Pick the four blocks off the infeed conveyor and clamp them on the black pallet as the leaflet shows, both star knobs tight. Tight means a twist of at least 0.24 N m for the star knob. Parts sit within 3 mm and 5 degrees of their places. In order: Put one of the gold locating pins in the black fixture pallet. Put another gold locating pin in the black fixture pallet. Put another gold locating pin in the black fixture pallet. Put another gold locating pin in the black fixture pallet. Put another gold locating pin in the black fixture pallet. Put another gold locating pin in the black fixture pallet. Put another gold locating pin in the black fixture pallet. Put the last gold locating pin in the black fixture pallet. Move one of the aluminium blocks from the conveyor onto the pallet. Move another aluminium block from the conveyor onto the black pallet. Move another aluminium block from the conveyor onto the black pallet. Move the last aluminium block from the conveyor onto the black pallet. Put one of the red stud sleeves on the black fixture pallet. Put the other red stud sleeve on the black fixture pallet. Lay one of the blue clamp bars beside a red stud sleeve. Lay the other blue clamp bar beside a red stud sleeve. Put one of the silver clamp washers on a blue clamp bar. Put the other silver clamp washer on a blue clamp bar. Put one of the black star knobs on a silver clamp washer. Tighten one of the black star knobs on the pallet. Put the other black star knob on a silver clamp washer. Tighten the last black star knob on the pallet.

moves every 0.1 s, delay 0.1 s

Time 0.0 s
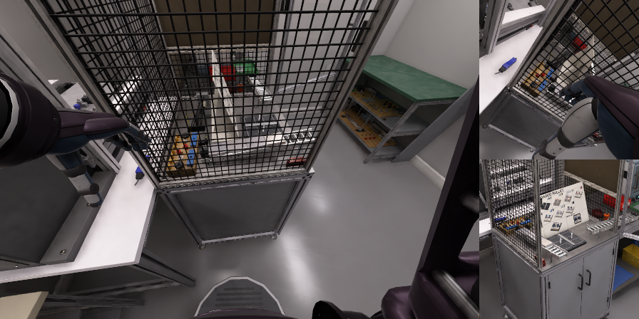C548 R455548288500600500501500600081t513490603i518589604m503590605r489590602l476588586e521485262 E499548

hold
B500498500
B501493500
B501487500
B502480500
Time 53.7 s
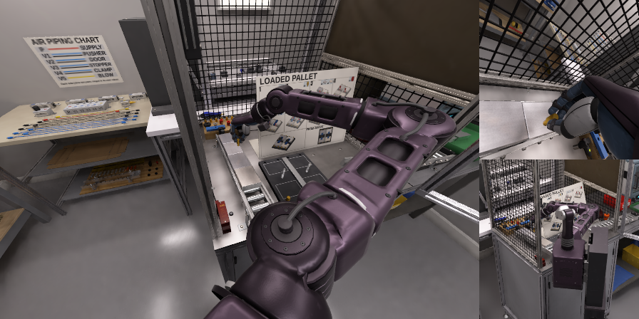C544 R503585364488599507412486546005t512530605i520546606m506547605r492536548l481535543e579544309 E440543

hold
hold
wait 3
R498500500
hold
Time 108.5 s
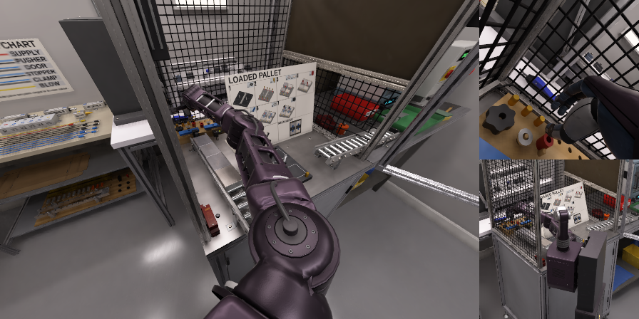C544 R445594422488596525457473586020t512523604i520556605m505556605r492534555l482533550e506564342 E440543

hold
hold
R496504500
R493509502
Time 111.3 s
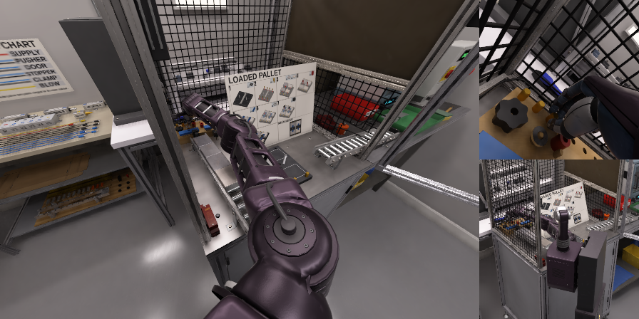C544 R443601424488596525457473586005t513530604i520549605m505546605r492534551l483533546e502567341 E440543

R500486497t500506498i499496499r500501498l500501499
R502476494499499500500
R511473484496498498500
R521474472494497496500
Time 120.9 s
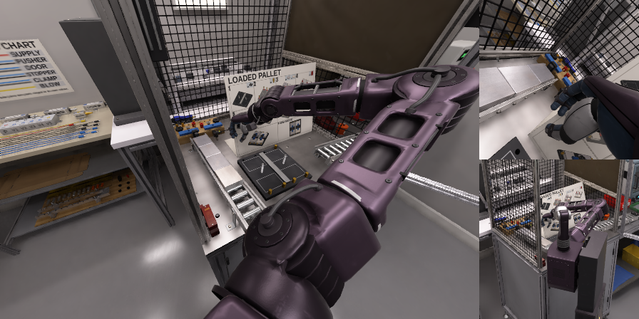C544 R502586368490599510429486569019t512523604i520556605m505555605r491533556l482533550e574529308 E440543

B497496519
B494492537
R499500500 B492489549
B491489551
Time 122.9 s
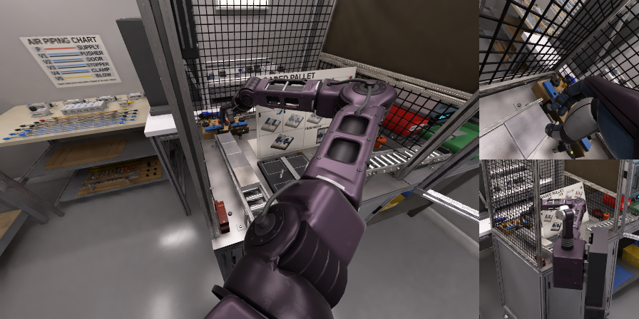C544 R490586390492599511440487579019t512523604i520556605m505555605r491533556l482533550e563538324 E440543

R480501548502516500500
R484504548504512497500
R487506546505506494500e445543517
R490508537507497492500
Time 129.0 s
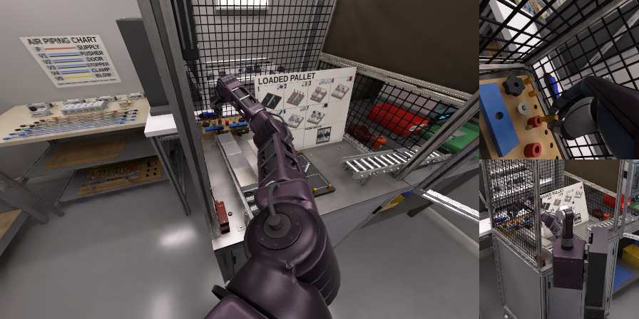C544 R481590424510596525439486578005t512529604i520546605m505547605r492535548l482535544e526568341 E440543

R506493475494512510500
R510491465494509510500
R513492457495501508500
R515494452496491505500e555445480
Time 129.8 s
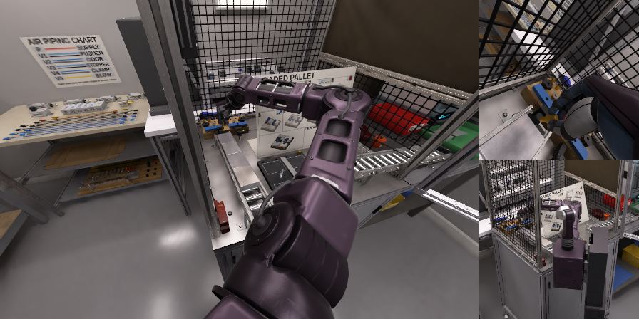C544 R490585391492599512438486577005t512529604i520546605m505547605r492536547l482535543e562538325 E440543

R517499466499481501500
R517499467499481501500
R522499467500482500500
R530500468500483500500
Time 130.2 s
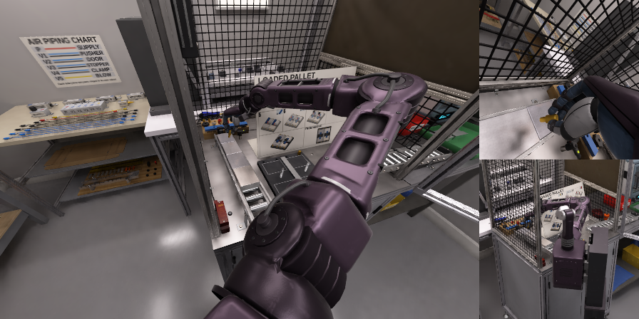C544 R496585377489599508421486560005t512529604i520546605m505547605r492536547l482535543e569534317 E440543

R539500470500487500500
R545500476500492500500t502508498l500500499
R549501483502495498500
R550502490505495496500
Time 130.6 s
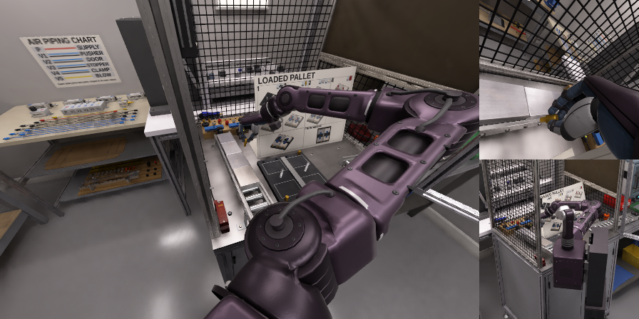C544 R512586364487599507412486545005t512529604i520546605m505547605r492536547l482535543e581537303 E440543

R548503497509493494500
R542503504512492492500
R537504508513491491500
R533504509513491491500
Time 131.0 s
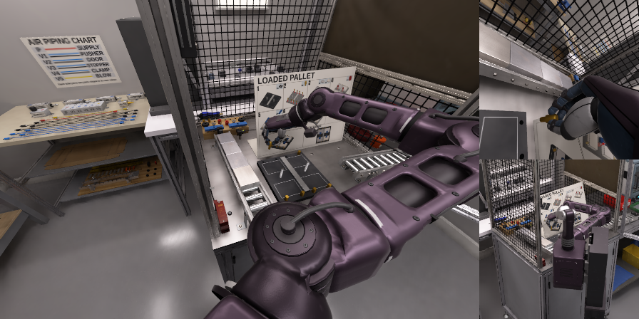C544 R532587362494598518407488535005t512529604i521546605m505547605r492536547l481535542e588543290 E440543

R531506509514492491500i499496499
R529510508513492491500t502506498m500497498l501500501
R522516506510494493500i499496499m500497499r500499501
R511523503505497496500l501499502
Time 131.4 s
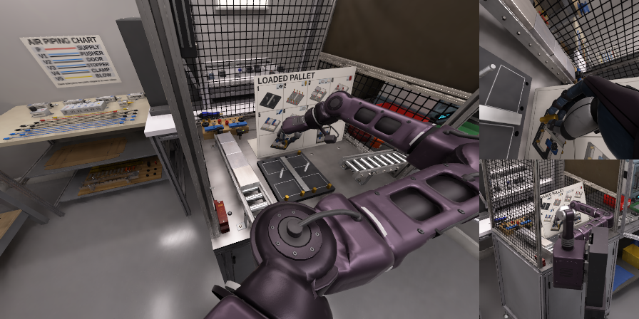C544 R549591366504592538402497519005t512529604i521547606m505547605r492536547l482535543e591551285 E440543

R502525501t502506499m500498499r500499501
R499523500
R499516499
R499507499
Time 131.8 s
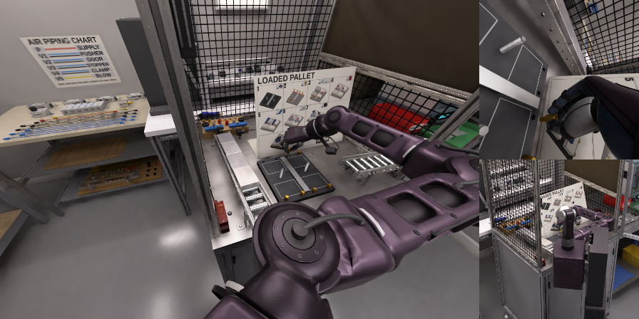C544 R551601367506591541402498518005t513529604i521547606m505547605r492535549l482534544e591555284 E440543

hold
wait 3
R497500500
R497500501
hold
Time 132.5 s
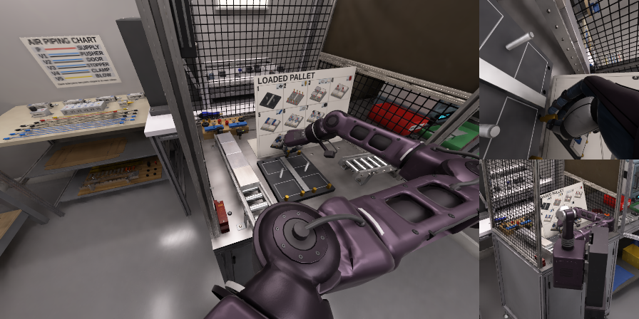C544 R550602367506591541402498518005t513529604i521547606m505547605r492535549l482534544e591555285 E440543

hold
hold
R498499499501500501500
R497500498501500502500
Rt500506498
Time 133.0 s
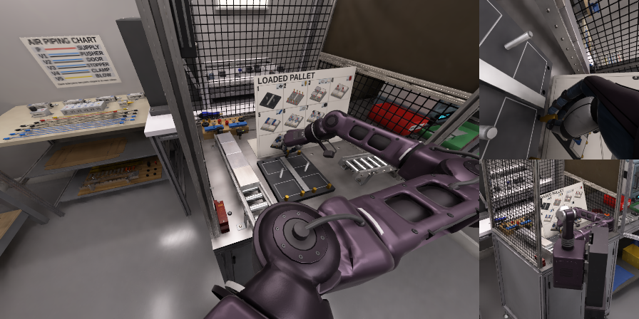C544 R550602367505591541402498518005t513529604i521547606m505547605r492535549l482534544e591556285 E440543

R498501499
hold
hold
hold
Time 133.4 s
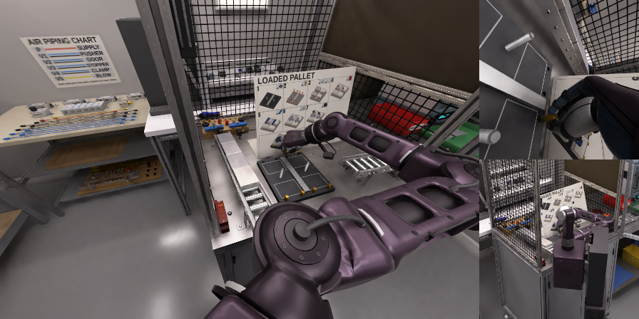C544 R550603367504591542402496518005t512529604i521547606m505548605r492535549l482534544e591556284 E440543

hold
R499500499
R499501499
R499502500
R499502500
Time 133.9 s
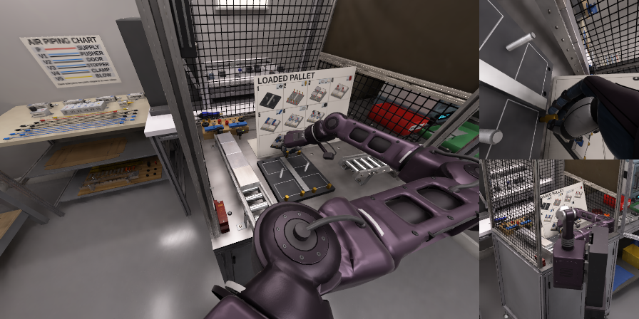C544 R550603367504591542402496518005t512529604i521547606m505548605r492535549l482534544e591556284 E440543

R499502500
R499502499
R499503499
R499503500
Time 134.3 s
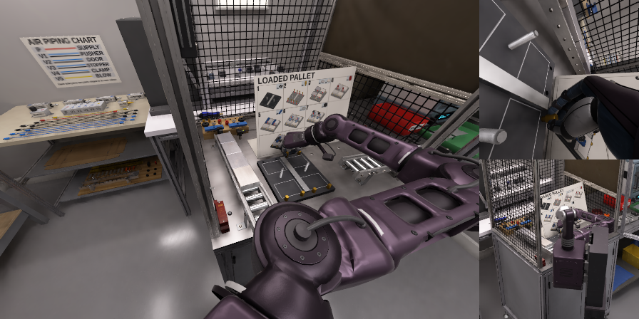C544 R550604367504591542402496518005t512529604i521547606m505548605r492535549l482534544e591557284 E440543

R499504500
R498505500
R498499500t503508497
Ri500499500
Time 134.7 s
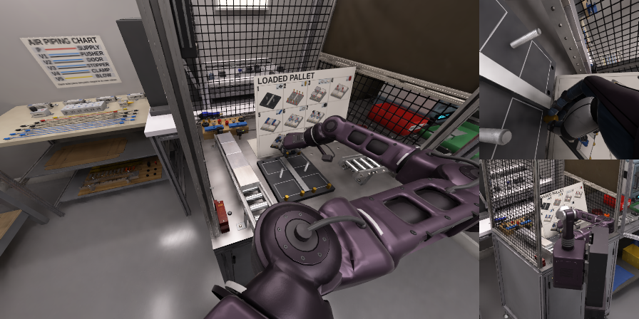C544 R550605367504591542402496518005t512528604i520545605m505547604r492535549l482534544e591558285 E440543

Rt503509497l500501500
Rt502508498i499497499l500501499
R499500499
hold
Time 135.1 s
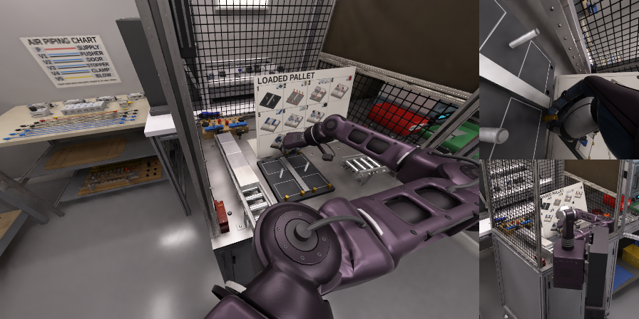C544 R550605367504591542402496518005t513529604i521546606m505547604r492535549l482535544e591557284 E440543

Rt501507498i499497499m500499500
R498502499l500500501
R498503499
R499504499t502508498m500498499
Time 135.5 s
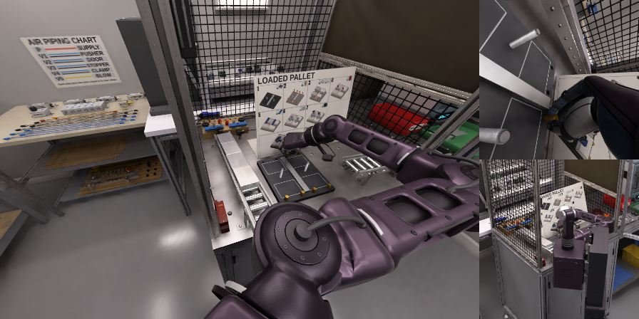C544 R550605367504591542402496518005t512529604i520545606m505547605r492535548l482535544e591558284 E440543

R499500500t503509497m500497499
R498499500t503510497l500500499
Rr499501499
hold
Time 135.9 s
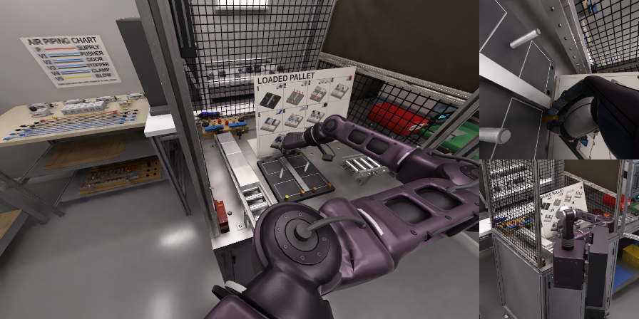C544 R550605367504591542402496518005t512529604i520545606m505547605r492535548l482535544e591557284 E440543

hold
hold
Rt501507498i499498499m500498499
Rt500502500i500499500m500499500
Rt500499500i500501500m500501500
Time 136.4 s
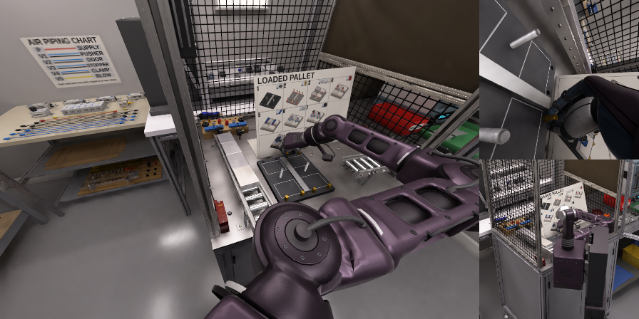C544 R550605367504591542402496518005t512528604i520545606m505547605r491536548l482535543e591557284 E440543

Rt500497500i500504500m500504500
R499499499t501495499i500508500m500507500
Rt501494499i500513500m500508500r500498503l501498502
Rt501497500i500513500m500505500r500499503l500499502
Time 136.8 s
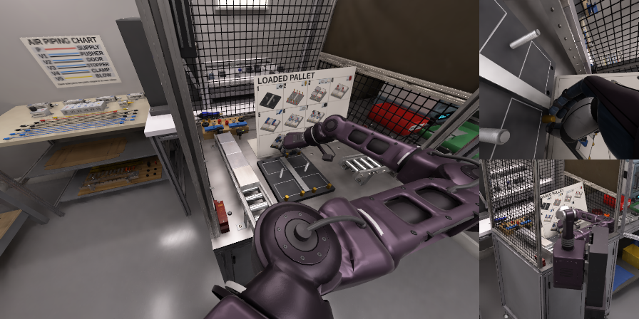C544 R550604367504591542402496518016t513523604i520551605m505553605r491535548l482534544e591557284 E440543

R498500500t500500501i500509500r500499506l500499505
Ri500501500
Rt500501500i500497500r500499504l501499503
Rr500500502l501500502
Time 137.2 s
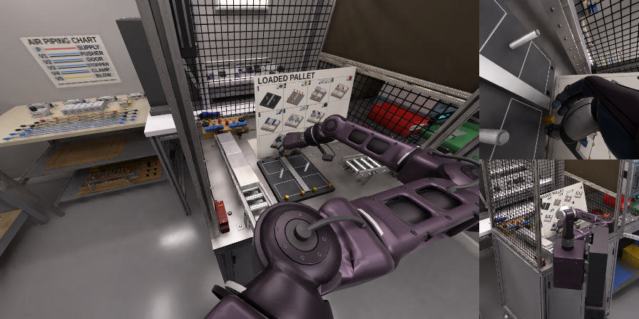C544 R550605367504591542402496518022t513523605i520558605m505556605r491534554l482533548e591557284 E440543

R499499499
R499495499l500500501
R498483499
R493473499499501501500
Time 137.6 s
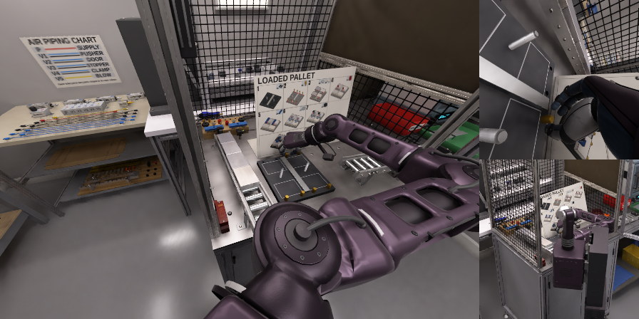C544 R550603367504591542402497518020t513523604i520556605m505556605r491534555l482533550e591557284 E440543

R479471499496503502500
R465473501493504504500
R455482502491505506500
R449489502489507506500
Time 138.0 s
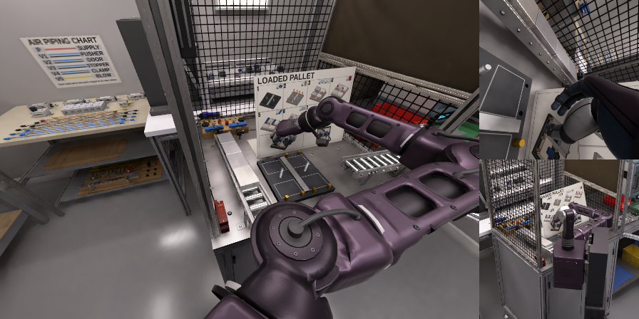C544 R537591367501595533403493524020t513523604i520556605m505556605r491534555l482533550e589548290 E440543

R447492501489507507500
R446492501489507507500
R447492502489508507500
R449493506490510507500
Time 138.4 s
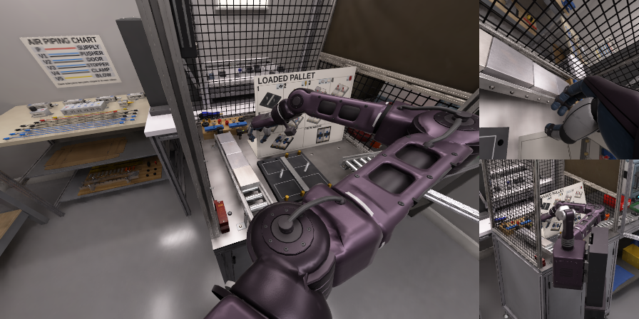C544 R514587368494598516408488537020t513523604i520556605m505556605r491534555l482533550e581541304 E440543

R453494512492513506500
R458495519494515505500
R467497525496517503500
R476499528498519502500
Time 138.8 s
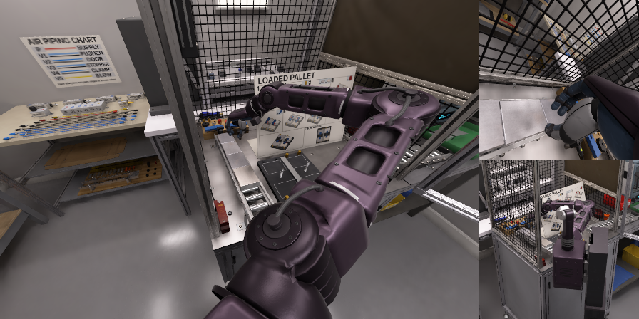C544 R497585376489599508419487557020t513523604i520556605m505556605r491534555l482533550e571539317 E440543

R481499531500519501500
R483499533501519500500
R483500536502519500500
R483500538502518500500
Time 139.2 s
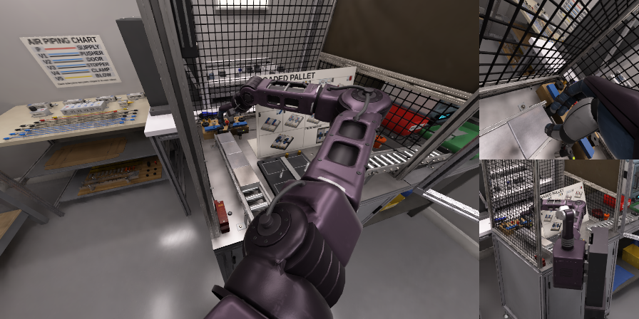C544 R490586389491599510435487575020t513523604i520556605m505556605r491534555l482533550e563542325 E440543

R484500542501518500500
R484501545501518500500
R481504546503514500500
R477508544504507501500
